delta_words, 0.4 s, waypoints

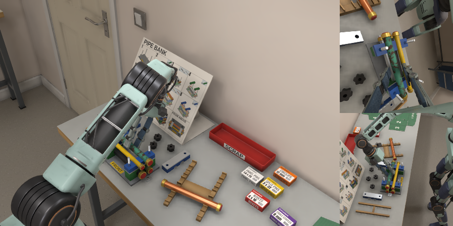R -132 888 931, -42 82 -38, -61 -57 -55, 40. Base. Camera 974, 0 63 78, 100 0 0

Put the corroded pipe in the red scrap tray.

R down 3 near 1 tipaway 0 B500500500
